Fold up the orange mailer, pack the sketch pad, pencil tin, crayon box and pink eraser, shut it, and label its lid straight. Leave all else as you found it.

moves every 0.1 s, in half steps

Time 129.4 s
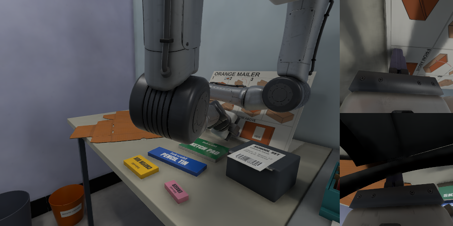C513 R532563442497600506546507412000e585514375 L564557412564553556549416524000e501512315

hold
hold
hold
hold
hold
L500500500
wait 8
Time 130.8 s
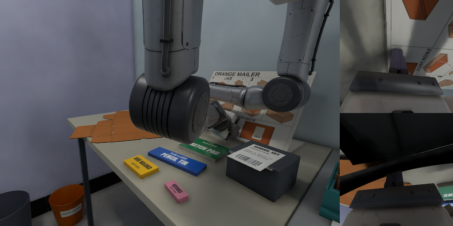C513 R532563442497600506546507412000e585514375 L564557412564553556549416524000e501512315

hold
hold
hold
hold
hold
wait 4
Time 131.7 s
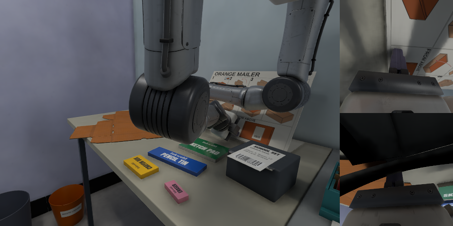C513 R532563442497600506546507412000e585514375 L564557412564553556549416524000e501512315

hold
hold
hold
hold
hold
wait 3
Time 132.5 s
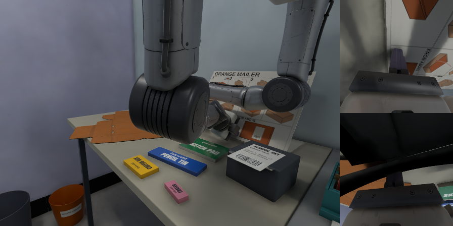C513 R532563442497600506546507412000e585514375 L564557412564553556549416524000e501512315

hold
hold
hold
hold
hold
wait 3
